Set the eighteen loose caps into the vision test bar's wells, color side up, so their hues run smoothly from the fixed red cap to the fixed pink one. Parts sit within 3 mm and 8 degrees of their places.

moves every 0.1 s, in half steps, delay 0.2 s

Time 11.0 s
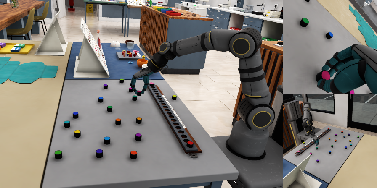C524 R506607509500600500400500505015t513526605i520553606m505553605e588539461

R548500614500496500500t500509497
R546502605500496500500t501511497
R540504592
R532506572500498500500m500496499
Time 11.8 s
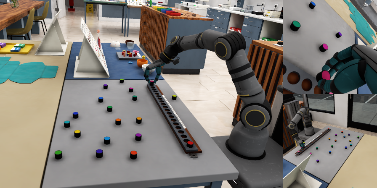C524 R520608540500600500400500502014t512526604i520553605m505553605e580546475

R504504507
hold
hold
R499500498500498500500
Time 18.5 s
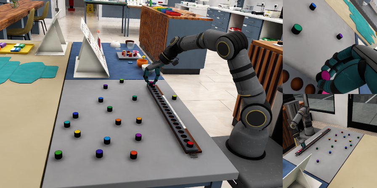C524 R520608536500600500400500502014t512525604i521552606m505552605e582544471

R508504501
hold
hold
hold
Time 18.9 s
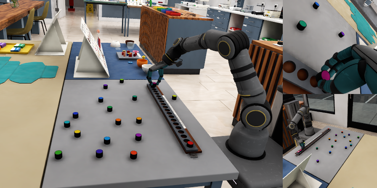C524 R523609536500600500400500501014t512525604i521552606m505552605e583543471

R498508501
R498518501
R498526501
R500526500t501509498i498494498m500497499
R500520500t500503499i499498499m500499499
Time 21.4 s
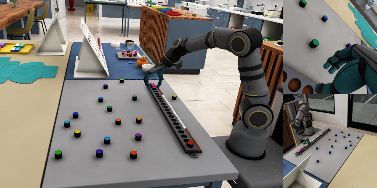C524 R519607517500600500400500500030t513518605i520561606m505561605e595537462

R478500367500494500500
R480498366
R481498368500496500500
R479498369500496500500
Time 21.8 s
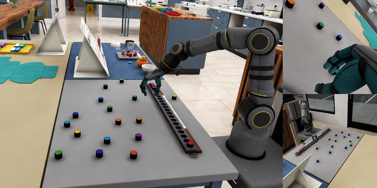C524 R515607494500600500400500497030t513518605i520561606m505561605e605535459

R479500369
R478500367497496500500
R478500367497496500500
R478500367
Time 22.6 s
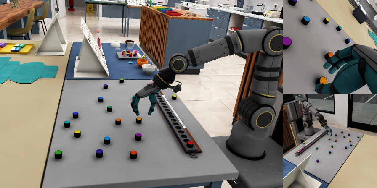C524 R508607448500600501400500492030t513518605i520561606m505561605e607535455

R489512431
R493512454
R494512468
R496510483500498500500
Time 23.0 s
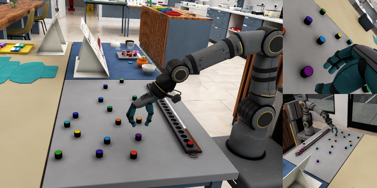C524 R505609433500600500400500491030t513518605i520561606m505561605e603535452

R498506491
R499504498
hold
hold
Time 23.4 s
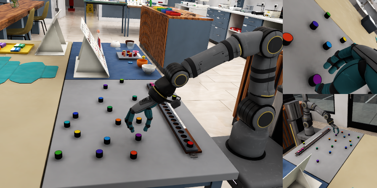C524 R505610430500600500400500491030t513518605i520561606m505561605e601535452

R498500501
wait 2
R500510500
R499520498
R499526498
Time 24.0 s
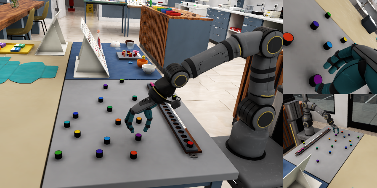C524 R505611430500600500400500491030t513518605i520561606m505561605e601535452

R499526498t500503500i500496500m500497500
R498522501t500505500i500494500m500495500
R498516501t500505500i500494500m500495500
Rt500505500i500494500m500495500
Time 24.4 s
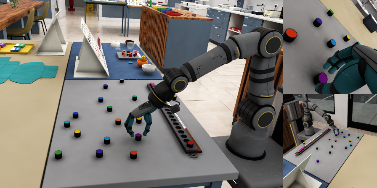C524 R505616429500600500400500490023t513521605i520556606m505557605e599536451

Rt500504500i500494500m500495500
Rt500504500i500494500m500495500
Rt500499500i500499500m500495500
Rt500504499i499497499m500499499
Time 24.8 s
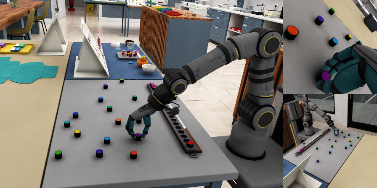C524 R504616429500600500400500491016t513523605i521551606m505552606e599536451

R500498500t501509497i499496498m500498498
R500486503t501511497i499495498
R499472506t501509498
R498460517m500497499
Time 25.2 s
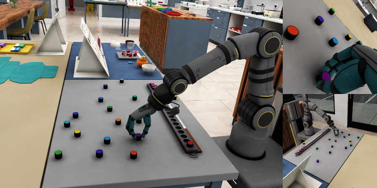C524 R505616429500600500400500490015t513525604i520551606m505553605e599536451

R497458531500502500500
R497462559
R498470585500504500500t501509498m500496499
R500482612
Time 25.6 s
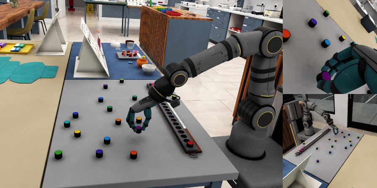C524 R504609434500600500400500491015t513525604i520551606m505553605e602535453

R501492629500504500500
R504498640500504500500t501510497i499494498m500496498
R510500643500504500500t501511497
R512500643502504499500m500495498
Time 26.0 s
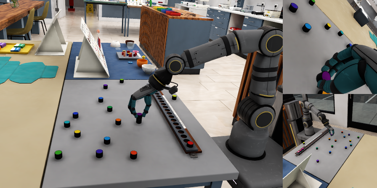C524 R505607458500600500400500494014t513525604i520551605m505552605e605535455

R517500642502504499500
R521500641502504499500
R525500640501504502500
R530500639501504502500
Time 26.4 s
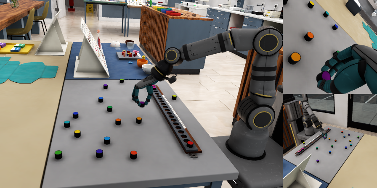C524 R509607483501600500400500496014t512525604i520551605m505552605e603535457

R533500639501504502500
R536500637502504499500
R539500634502504499500
R540502623
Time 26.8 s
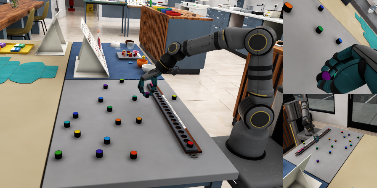C524 R514607503500600500400500498014t512525604i520551605m505552605e598536460

R537504607500504500500
R531506584
R525508565
R517508543
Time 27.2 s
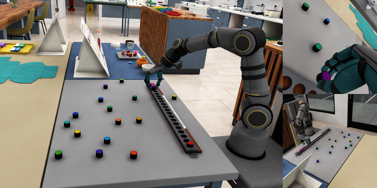C524 R521607523500600500400500500014t512525604i520551605m505552605e592538466

R512508527
R506506516
hold
hold
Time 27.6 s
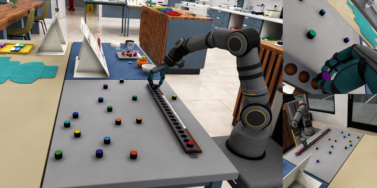C524 R524609529500600500400500501014t512525604i520551605m505552605e590540468

Rt502511497
hold
hold
R500510500
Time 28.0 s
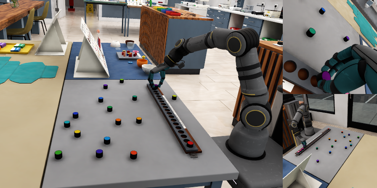C524 R524609529500600500400500501014t513525604i520551605m505552605e589540468

R500520500
R500526500500502500500
R499526498t501509498i499495499m500497499
R499520498t500503500i500498500m500499500
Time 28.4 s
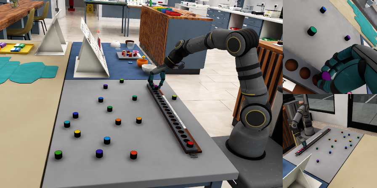C524 R524612529500600500400500501014t513525604i520551605m505552605e589540469

R499514498t500499500i500501500m500501500
R499508498t500499500m500501500
Rt500498500i500502500m500502500
R500502500t500498500i500503500m500503500
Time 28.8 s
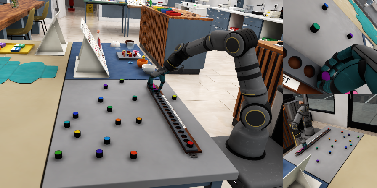C524 R524614529500600500400500502017t513523605i521552606m505554605e588540469

Rt500494500i500508500m500506500
Rt501492500i500510500m500506500
Rt500492500i499509500m500504500
Rt500496500
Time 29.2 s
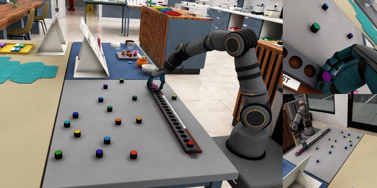C524 R524614529500600500400500501026t513519605i521559606m505558605e588540469

R497498500t500501500i500500499
R497488500i500498500m500503501
R496478501
R486468502498504501500m500501500
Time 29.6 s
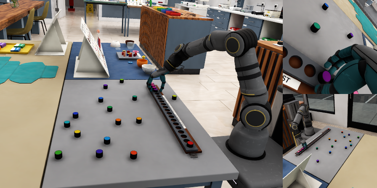C524 R524614529500600500400500502032t513517605i520562605m505560605e588540469

R473466502497508503500i500499500m500499500
R447470505494518505500
R424478509494526508500
R398488512491534510500
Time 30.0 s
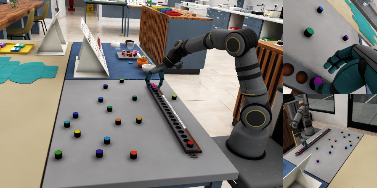C524 R520609530499600498400499506030t513518605i520561606m505561606e588541469

R381496513489540512500
R372500515487544513500
R368500516489544515500e422552503
R368500516489544515500
